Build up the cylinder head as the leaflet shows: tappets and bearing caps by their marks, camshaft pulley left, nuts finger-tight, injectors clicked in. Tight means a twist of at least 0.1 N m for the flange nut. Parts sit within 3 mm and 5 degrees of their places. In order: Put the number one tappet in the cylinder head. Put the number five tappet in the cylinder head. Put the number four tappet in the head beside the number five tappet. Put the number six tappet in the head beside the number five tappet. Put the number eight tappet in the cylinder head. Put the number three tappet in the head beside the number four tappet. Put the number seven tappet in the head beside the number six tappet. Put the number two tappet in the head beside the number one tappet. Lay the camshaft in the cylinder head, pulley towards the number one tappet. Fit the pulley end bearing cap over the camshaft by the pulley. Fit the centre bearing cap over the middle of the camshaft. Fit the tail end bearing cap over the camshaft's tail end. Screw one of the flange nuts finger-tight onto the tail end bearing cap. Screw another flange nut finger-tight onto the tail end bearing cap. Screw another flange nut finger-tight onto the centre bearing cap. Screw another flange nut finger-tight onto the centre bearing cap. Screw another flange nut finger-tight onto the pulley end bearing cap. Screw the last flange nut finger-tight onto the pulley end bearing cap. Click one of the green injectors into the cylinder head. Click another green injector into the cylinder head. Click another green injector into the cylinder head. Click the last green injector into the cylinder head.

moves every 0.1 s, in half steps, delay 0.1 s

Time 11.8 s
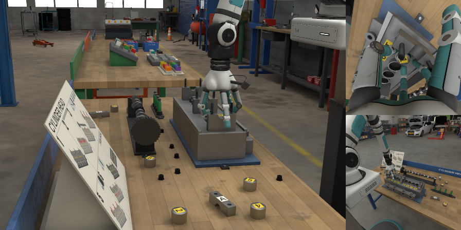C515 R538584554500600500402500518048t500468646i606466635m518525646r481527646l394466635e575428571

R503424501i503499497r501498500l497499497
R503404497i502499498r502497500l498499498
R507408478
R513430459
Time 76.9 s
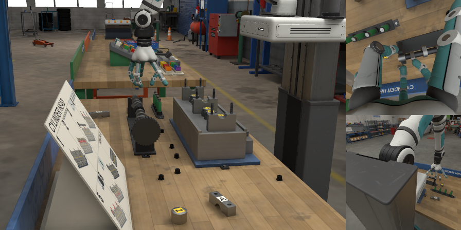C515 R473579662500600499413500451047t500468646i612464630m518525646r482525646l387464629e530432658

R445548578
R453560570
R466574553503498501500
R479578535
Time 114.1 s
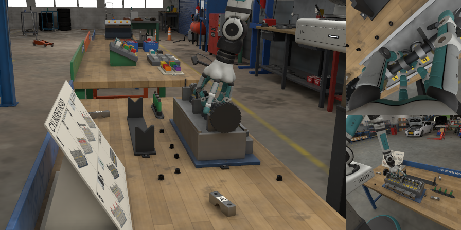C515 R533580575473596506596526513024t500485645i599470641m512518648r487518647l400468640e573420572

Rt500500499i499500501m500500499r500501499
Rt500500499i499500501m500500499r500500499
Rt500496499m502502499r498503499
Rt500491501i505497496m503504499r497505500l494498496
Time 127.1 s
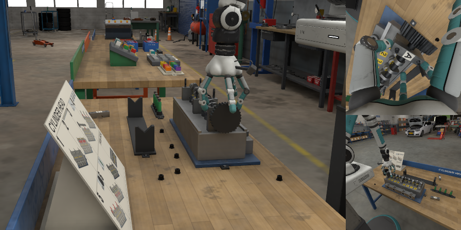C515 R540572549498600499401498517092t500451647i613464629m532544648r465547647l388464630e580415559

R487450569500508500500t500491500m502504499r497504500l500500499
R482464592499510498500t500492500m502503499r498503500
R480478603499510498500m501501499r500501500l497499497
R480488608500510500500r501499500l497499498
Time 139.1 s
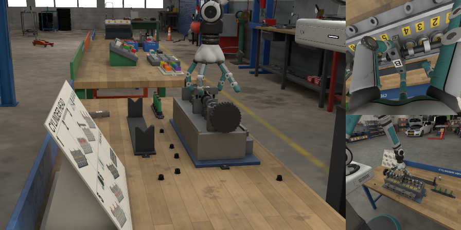C515 R533570592498600499413498452089t500454646i613464629m534547647r468543648l388464630e579415583

R503510501
R503510501
R503508501
R500508500
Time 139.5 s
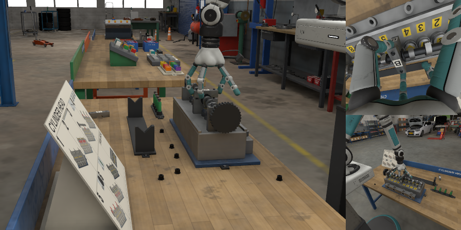C515 R533572592498600499412498452089t500454646i613464629m534547647r468543648l388464630e577417584

R500506500
R503504501
hold
hold
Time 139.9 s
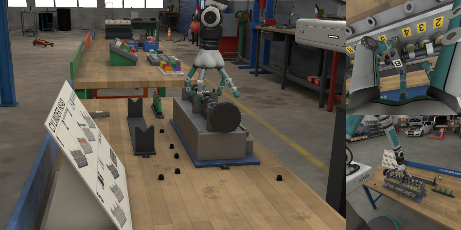C515 R533574592498600499412498452089t500454646i613464629m534547647r468543648l388464630e576418584

R502498499500498500500
hold
hold
Rt500500501r504490499
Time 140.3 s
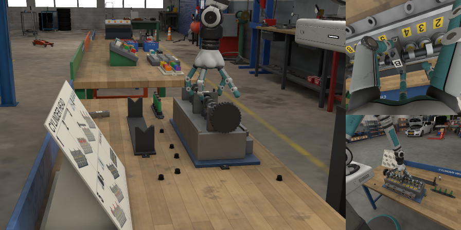C515 R533574592498600499413498451089t500454646i613464629m534547647r468543648l388464630e576418584

Rt500501500r500500501
Rt500500499r500501500
R503500501t500501499m501501500r499501500
Rt500500499m501502500
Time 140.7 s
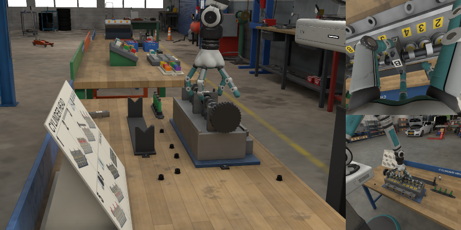C515 R533573592498600500413498451092t500452646i613464629m534547647r468544648l388464630e576418584

Rt500499500m502502500r499500500
Rt500495500m503504500r497503499
Rt500486501m505506500r496506499
Rt500488501m503505500r497505499
Rt500493500m502502500r499502499
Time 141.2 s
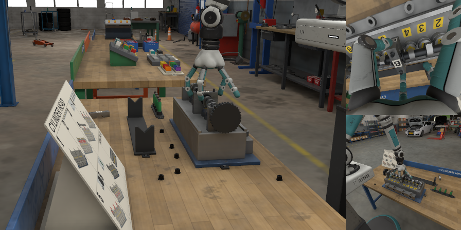C515 R533574592498600500413498451101t500446646i613464629m537551647r465547648l388464630e576418584

Rm500499500
Rm499498500
Rm498498500
Rm498498500
Rm498498500
Rm498497500
R503492501
R503480501
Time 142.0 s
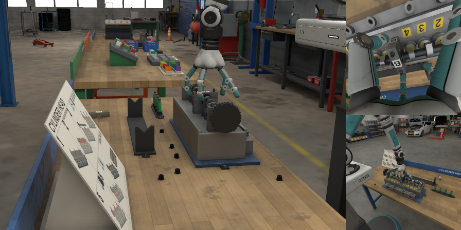C515 R533574592498600500413498451107t500440646i613464629m537551647r464549647l388464630e576418584

R503464501
R502448499
R502448499
R501460502
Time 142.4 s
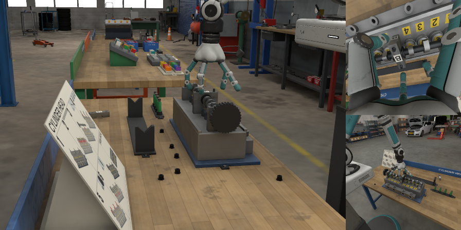C515 R533567592498600500413498451106t500440646i613464629m536549647r464549647l388464630e581414583

R501478502
R501490502
hold
hold
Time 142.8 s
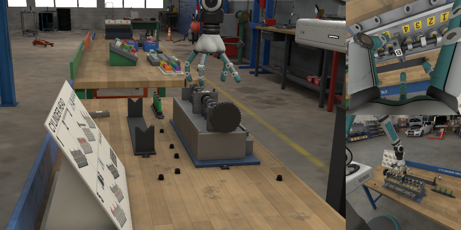C515 R533561592498600500413498451106t500440646i613464629m536549647r464549647l388464630e585411582

hold
B502499500
B509496500
B519491500
B528486500
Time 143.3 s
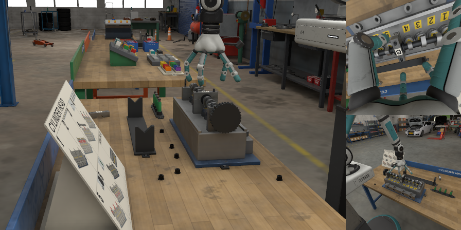C515 R532561592498600500413498451106t500440646i613464629m536549647r464549647l388464630e584411582

B536482500
B542480501
B546478501
B547477500
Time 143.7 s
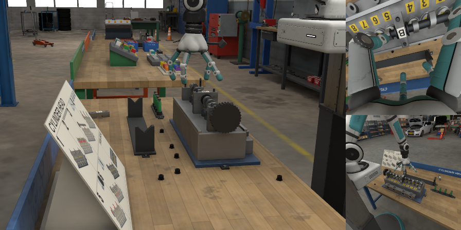C515 R516561597498600500413498451106t500440646i613464629m536549647r464549647l388464630e568411587

B547477500
B544479500
B540481501
B533484500
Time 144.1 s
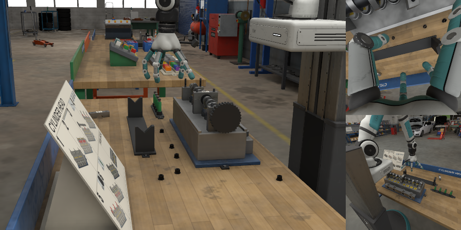C515 R494561603498600499413498451106t500440646i613464629m536549647r464549647l388464630e547411593

B525488500
B516492500
hold
hold
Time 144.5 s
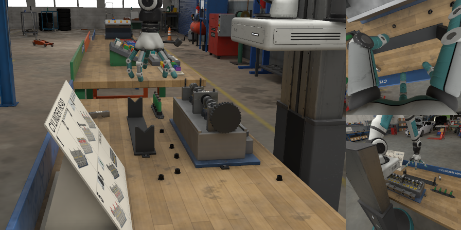C515 R482561606498600499413498451106t500440646i613464629m536549647r464549647l388464630e535411597

hold
hold
hold
hold
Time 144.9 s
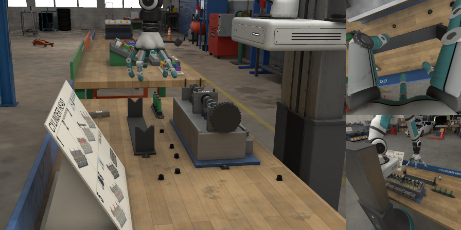C515 R483561606498600500413498451106t500440646i613464629m536549647r464549647l388464630e535411597

hold
hold
hold
R503502501
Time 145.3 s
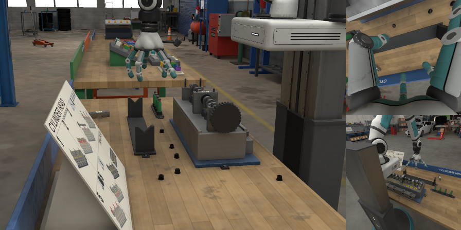C515 R482561606498600499413498451106t500440646i613464629m536549647r464549647l388464630e535411597

R501512502e500514500
R500526500e500528500
R502538499e500540500
R503548501e494546500
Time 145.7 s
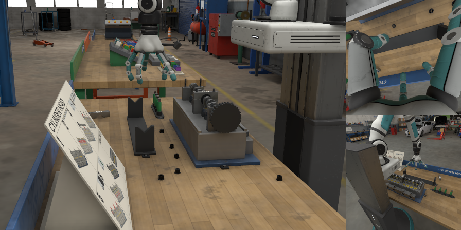C515 R482563606498600500413498451106t500440646i613464629m536549647r464549647l388464630e534414597

R503550501e494546502
R503546501e496544501
R503540501e500542500
R503538501e502540499
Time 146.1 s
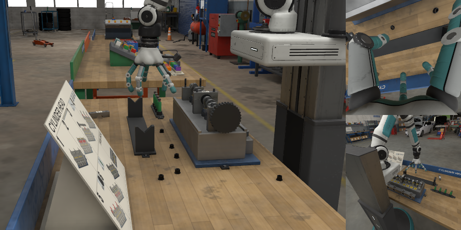C515 R482574606498600499413498451106t500440646i613464629m536549647r464549647l388464630e533424597

R503538501e502540499
R502540499e500542500
R502540499e500542500
R503540501e500542500
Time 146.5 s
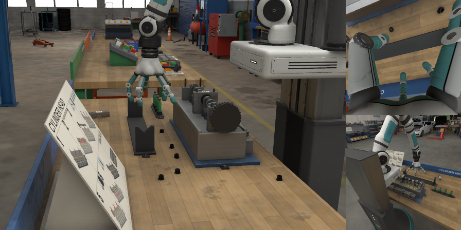C515 R482584606498600499413498451106t500440646i613464629m536549647r464549647l388464630e533433597

R503538501e502540499
R503532501e506538498
R501522502e510530498
hold
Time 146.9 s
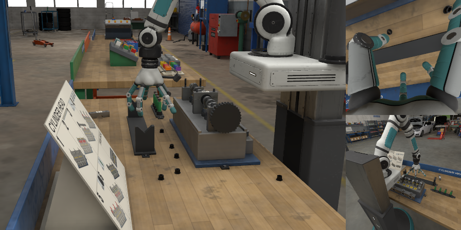C515 R482592606498600500413498451106t500440646i613464629m536549647r464549647l388464630e534441597

hold
hold
R502502499
hold
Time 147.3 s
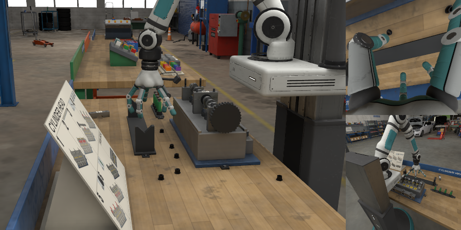C515 R482593606498600499413498451106t500440646i613464629m536549647r464549647l388464630e535443597

R503496501t500502501m499499500r501499500
R499480504t500504500m498498500r502498500
R491466512t500515499i496501504m492489499r508489499l503501503
R468466535500498500500t500501500i500499500m499498500r501499500l500500499
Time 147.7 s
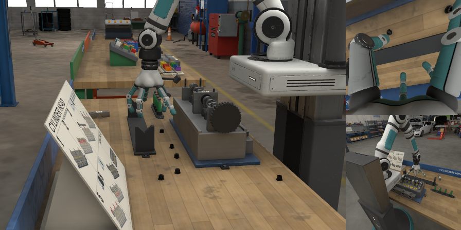C515 R482592606498600499413498451103t500441647i613464629m535549647r464548647l388464630e536442597

R445476558500494500500i500499500
R431490574499492498500i501500499m503504500l498499498
R427498580500494500500r499502500
R426502582502494499500
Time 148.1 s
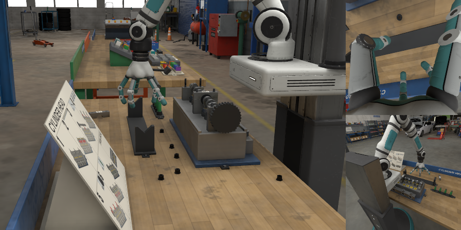C515 R472587617498600499415498448098t500443647i612463630m533546647r466546647l388464629e534444601

R426502582502492499500
R423504581502490499500
R423504581500490500500
R425504580501492502500
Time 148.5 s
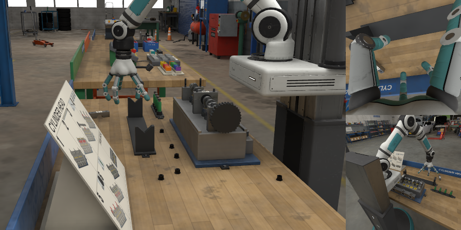C515 R455588635500600499418499443100t500443647i612464629m534547647r466547647l387463629e524454609

R425506580503492501500
R427516580502492499500
R429530575500492500500
R443550561501494502500
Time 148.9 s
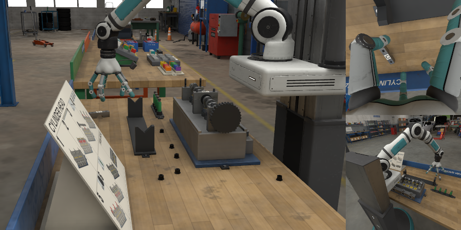C515 R440589650500600500422500438100t500442647i613464629m534547647r466547647l387463629e515469618

R458564543503496501500
R478560523503498501500
R492544507501498502500
R502522499
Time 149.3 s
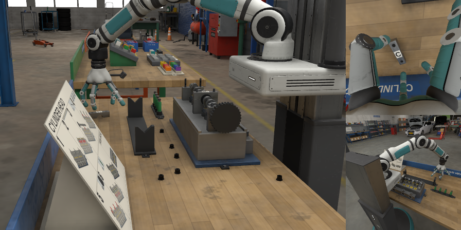C515 R429603662501600500424501435100t500442647i613464629m534547647r466547647l387463629e507488624

hold
hold
hold
hold
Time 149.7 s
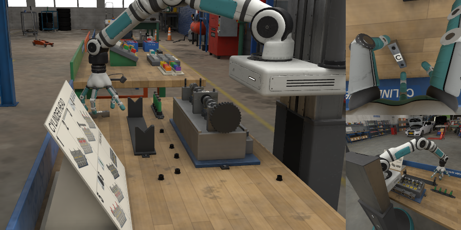C515 R429606663501600500425500434100t500442647i613464629m534547647r466547647l387463629e507490624

hold
R501496497
hold
hold
R503498497
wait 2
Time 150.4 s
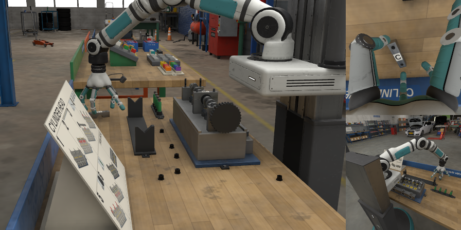C515 R429605662500600500424500434100t500442647i613464629m534547647r466547647l387463629e507490624

hold
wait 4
R502512499501496502500
R502528499501492502500
R502528499
